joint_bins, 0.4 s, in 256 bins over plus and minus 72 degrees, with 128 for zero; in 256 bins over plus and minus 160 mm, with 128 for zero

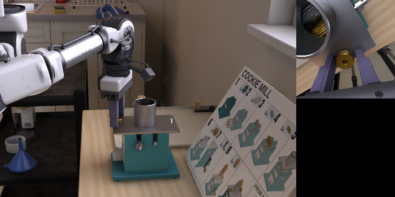R joints 112 90 -77 139 100 -98 -110, 467 -208 145, 0 1 -100, -67 -74 -1, 34. Torso joints 581. Base. Camera 87 -1064 554, 45 82 -35, 88 -47 2

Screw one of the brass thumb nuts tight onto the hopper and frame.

128 128 128 128 128 128 63 80 130 128 128 128
